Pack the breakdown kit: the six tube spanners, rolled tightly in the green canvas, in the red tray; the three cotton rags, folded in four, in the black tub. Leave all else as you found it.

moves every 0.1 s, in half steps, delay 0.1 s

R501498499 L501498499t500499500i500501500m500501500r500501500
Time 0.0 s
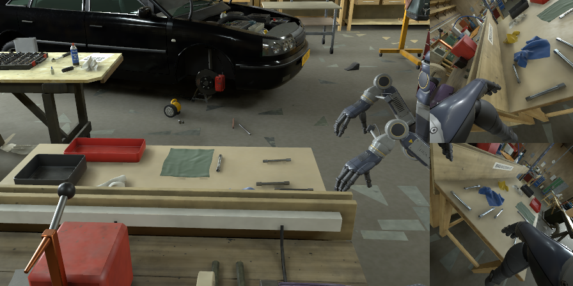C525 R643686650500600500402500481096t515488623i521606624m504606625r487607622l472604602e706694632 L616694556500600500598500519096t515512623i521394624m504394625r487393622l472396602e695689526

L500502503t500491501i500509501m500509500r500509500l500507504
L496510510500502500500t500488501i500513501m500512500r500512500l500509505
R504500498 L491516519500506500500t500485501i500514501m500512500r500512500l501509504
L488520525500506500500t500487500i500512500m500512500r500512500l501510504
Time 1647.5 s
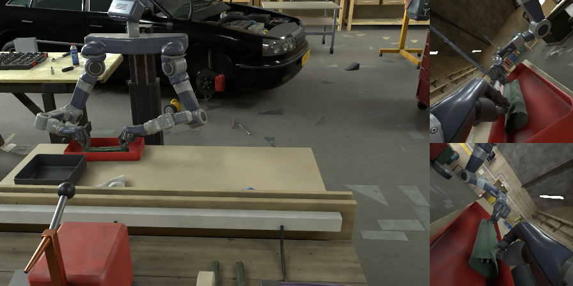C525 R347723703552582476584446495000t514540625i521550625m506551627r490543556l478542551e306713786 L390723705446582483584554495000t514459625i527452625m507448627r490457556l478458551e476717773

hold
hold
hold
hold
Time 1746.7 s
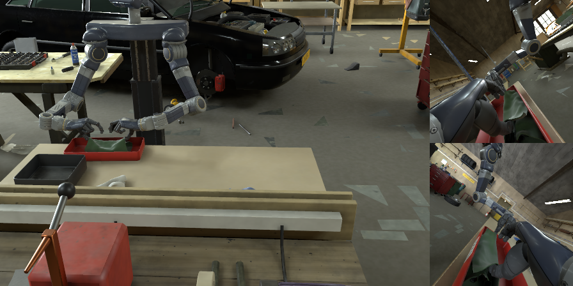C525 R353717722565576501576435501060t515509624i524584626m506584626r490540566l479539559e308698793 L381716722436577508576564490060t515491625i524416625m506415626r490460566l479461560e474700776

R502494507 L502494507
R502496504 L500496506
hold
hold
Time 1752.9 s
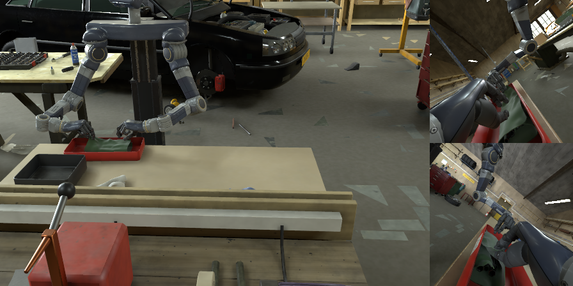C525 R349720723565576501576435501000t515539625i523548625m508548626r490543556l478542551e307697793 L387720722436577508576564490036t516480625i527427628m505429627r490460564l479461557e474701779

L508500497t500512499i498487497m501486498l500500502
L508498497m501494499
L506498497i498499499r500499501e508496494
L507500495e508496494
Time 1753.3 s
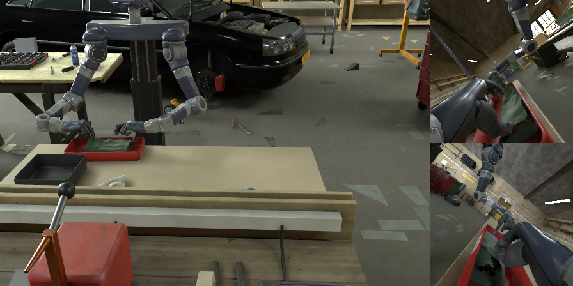C525 R349720723565576501576435501000t515539625i523548625m508548626r490543556l478542551e307697793 L388720721436577508576564490061t516492624i525415625m506415626r490460566l479461559e475700778

L508500497e504496496
L507500498t499499501i500501500m501501499e503498497
L507500495500498500500e503498497
L507500495
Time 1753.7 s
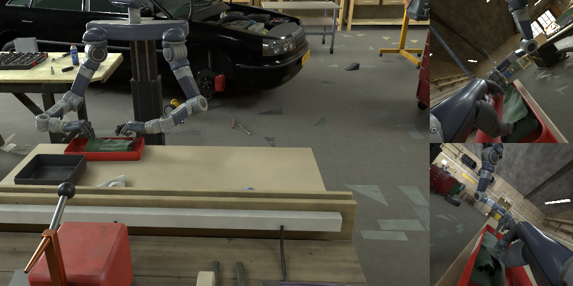C525 R349720723565576501576435501000t515539625i523548625m508548626r490543556l478542551e307697793 L389720720436577508576564490060t515491624i524415625m506416625r490460566l479461559e476700777

L508500497
L508500497
L507498495
L506498497
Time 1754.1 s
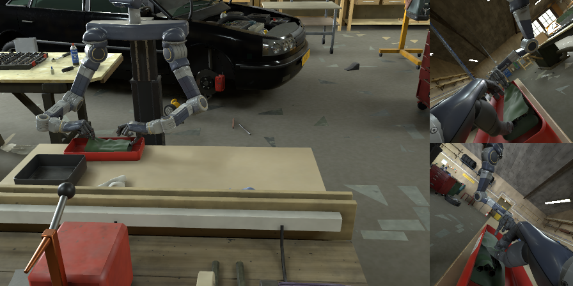C525 R349720723565576501576435501000t515539625i523548625m508548626r490543556l478542551e307697793 L391720718436577508576564491060t515491625i524416625m507416625r490460566l479461559e476699777

L506500500
L506500500
hold
hold
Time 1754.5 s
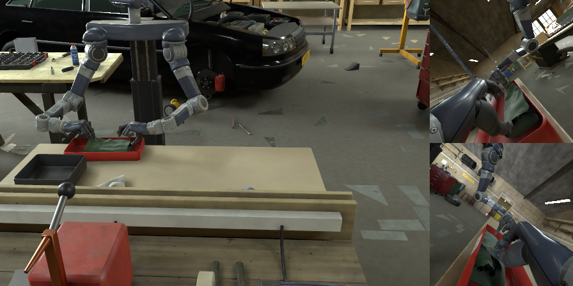C525 R349720723565576501576435501000t515539625i523548625m508548626r490543556l478542551e307697793 L392720718436577508576564491060t515491625i524416625m507416625r490460566l479461559e477699777

L501500501
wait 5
L499502501
L497506503
L496510502501502501500
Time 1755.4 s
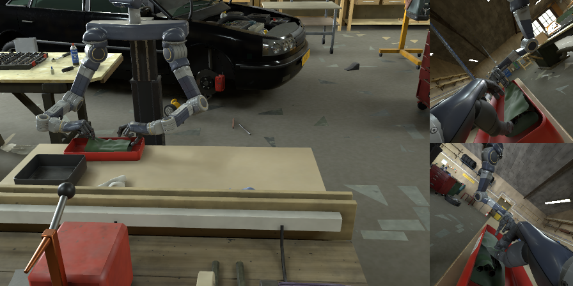C525 R349720723565576501576435501000t515539625i523548625m508548626r490543556l478542551e307697793 L392721718436577508576564490060t515491625i524416625m507416625r490460566l479461559e476699776

L496512502
L496512502
L496512502
L493510502
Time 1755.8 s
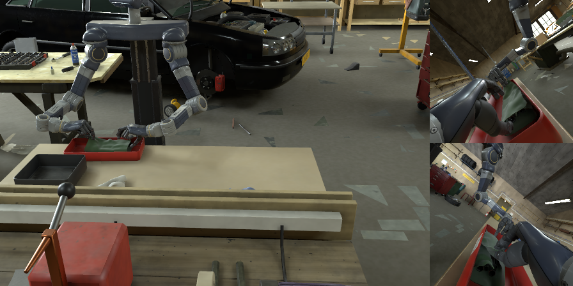C525 R349720723565576501576435501000t515539625i523548625m508548626r490543556l478542551e307697793 L390724718436576509576565490060t515491625i524416625m507416625r490460566l479461559e475699776

L490508502
L487506502
L486502503
L486498503
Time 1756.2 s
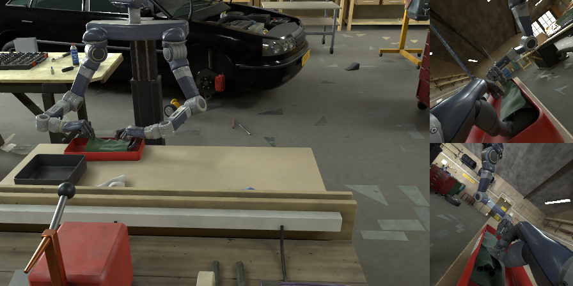C525 R349720723565576501576435501000t515539625i523548625m508548626r490543556l478542551e307697793 L388725718436576509576565490060t515491625i524416625m507416625r490460566l479461559e474700775

L489494503
L493490502499500501500
L496486502
L496486502500500506500
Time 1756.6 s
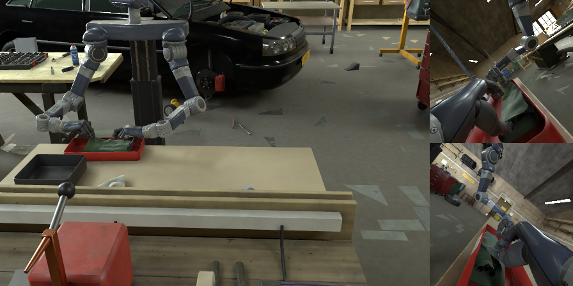C525 R349720723565576501576435501000t515539625i523548625m508548626r490543556l478542551e307697793 L386723718436576509575565490060t515491625i524416625m507416625r490460566l479461559e474700774

L494488503502500507500
L492490503500500508500
L489492503500500508500
L489494506502500510500
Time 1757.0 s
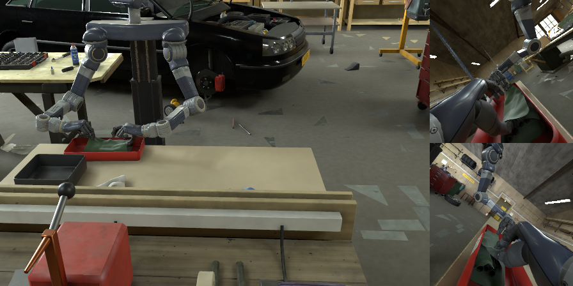C525 R349720723565576501576435501000t515539625i523548625m508548626r490543556l478542551e307697793 L383721718431572509571569490060t515491625i524416625m507416625r490460566l479461559e472700774

L490492507502500510500
L492492506500500511500e499502501
L493492507500500511500e499502501
L495490509502500507500
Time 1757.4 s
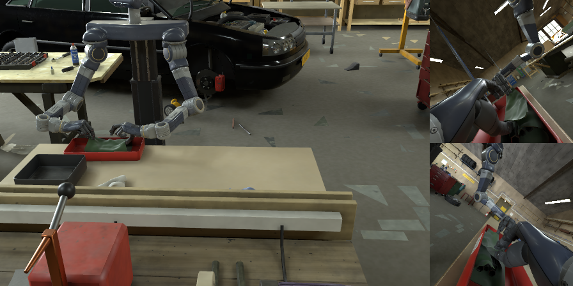C525 R349720723565576501576435501000t515539625i523548625m508548626r490543556l478542551e307698793 L381720719426566510566575491060t515491625i524416625m507416625r490460566l479461559e471701775

L496488510502500504500
L498488511
L498490511500500503500
L498492509
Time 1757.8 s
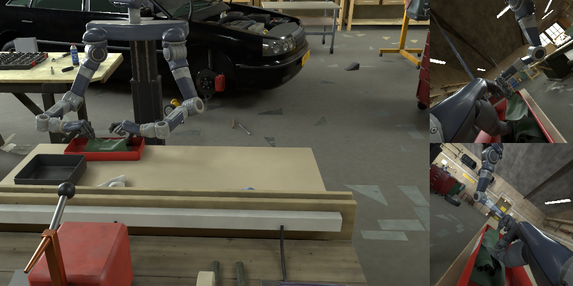C525 R349720723565576501576435501000t515539625i523548625m508548626r490543556l478542551e307697793 L380717721424564510564577492060t515491625i524416625m507416625r490460566l479461559e471702777

L500496506
hold
hold
L501498501
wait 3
Lt500496500i500505500m500505500
hold
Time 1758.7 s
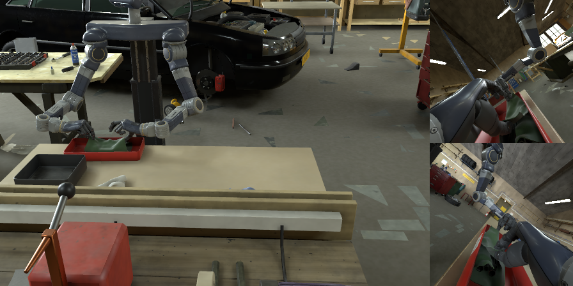C525 R349720723565576501576435501000t515539625i523548625m508548626r490543556l478542551e307697793 L380717721424564511564577492058t515490625i524417625m507417625r490460566l479461559e471702778

Lt500496500i500505500m500505500
Lt500496500i500505500m500505500
Lt500496500i500505500m500505500
Lt500496500i500505500m500504500
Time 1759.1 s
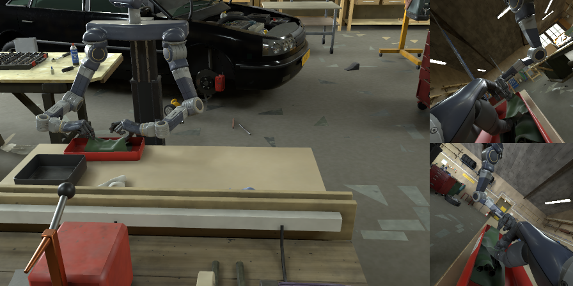C525 R349720723565576501576435501000t515539625i523548625m508548626r490543556l478542551e307697793 L380717721424564511564577492044t515485625i524425625m507425625r490460566l479461559e471702778

Lt500496500i500505500m500504500
Lt500495500i500505500m500504500
Lt500495500i500505500m500504500
Lt500495500i500505500m500504500
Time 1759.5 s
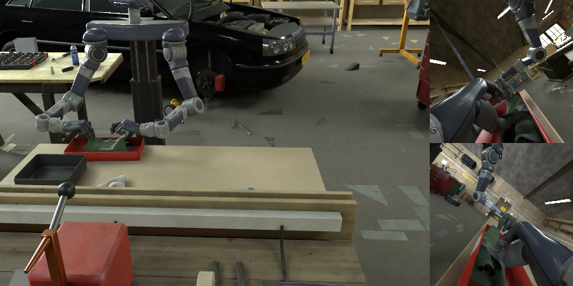C525 R349720723565576501576435501000t515539625i523548625m508548626r490543556l478542551e307697793 L380717721424564511564577492035t515480625i524430625m506429625r490460566l479461559e471702778

Lt500495500i500505500m500504500
Lt500495500i500505500m500504500
Lt500495500i500505500m500504500
Lt500494500i500505500m500504500
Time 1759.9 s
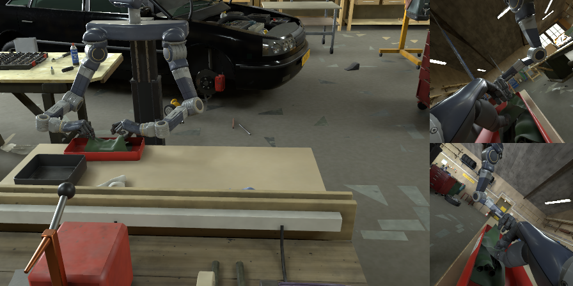C525 R349720723565576501576435501000t515539625i523548625m508548626r490543556l478542551e307697793 L380717721424564511564577492024t515474625i524436625m506434625r490460566l479461559e471702778

Lt500494500i500505500m500504500
Lt500494500i500505500m500504500
Lt500494500i500505500m500504500
Lt500494500i500506500m500504501
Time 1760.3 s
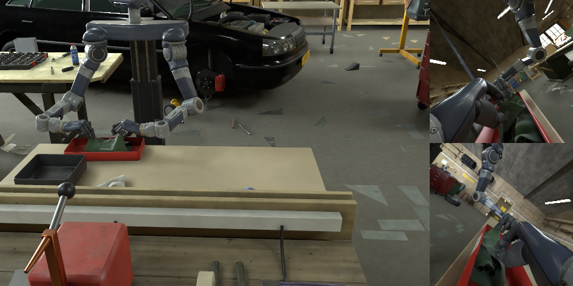C525 R349720723565576501576435501000t515539625i523548625m508548626r490543556l478542551e307697793 L380717721424564511564577492011t515467625i524443626m506439625r490460566l479461559e471702778

Lt500494500i500506500m500505501
Lt500494500i499506500m500505500
Lt500494499i499506499m500506499
Lt500493499i500506498m500506499
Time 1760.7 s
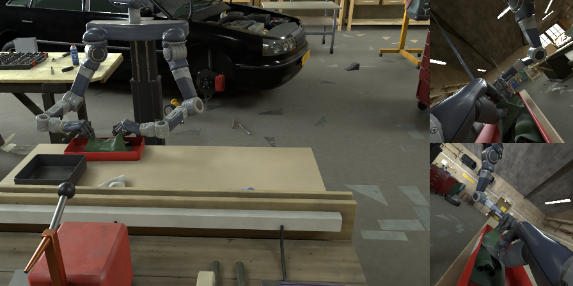C525 R349720723565576501576435501000t515539625i523548625m508548626r490543556l478542551e307697793 L380717721424564511564577492000t515461625i524449626m506446625r490460566l479461559e471702778

Lt500493500m500505500
Lt500495500i499504499m500505500
Lt501496498i498501500m500502499
Lt501484495i497507497m499509496r500500499l500500499
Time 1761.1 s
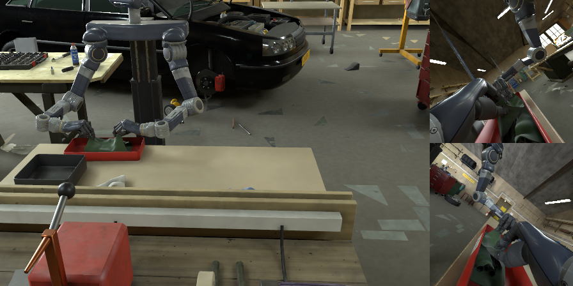C525 R349720723565576501576435501000t515539625i523548625m508548626r490543556l478542551e307697793 L380717721424564511564577492000t514461626i525450626m507448627r490460566l479461559e471702778

Lt503473490i496512495m498513493r500500497l500500497
Lt504467487i495515494m498515492l501500497
Lr500500497
L503500503m499515492r500500497l501499497
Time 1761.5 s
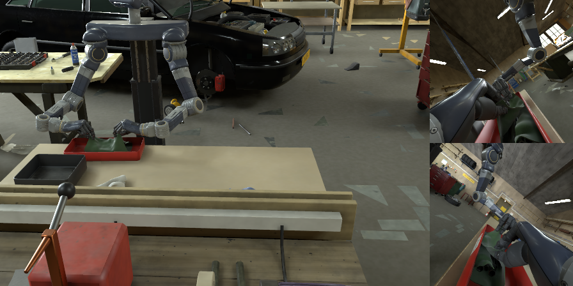C525 R349720723565576501576435501000t515539625i523548625m508548626r490543556l478542551e307697793 L380717721424564511564577492000t514459626i524451625m505450626r491460563l479461557e471702778

L504502501t504468487
L506504503r500500497l500500498
L506504503t504468486r499500497l500500498
L504504501l500500498
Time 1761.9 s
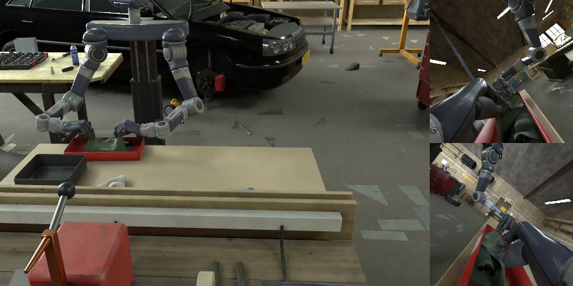C525 R349720723565576501576435501000t515539625i523548625m508548626r490543556l478542551e307697793 L381718721424564510563577492000t514459626i524451625m507451626r490460559l479461554e471702778

L504504501r500499498l500499498
L504504501r500499498
L504502501l500499499
L504502501r500499499l500499499
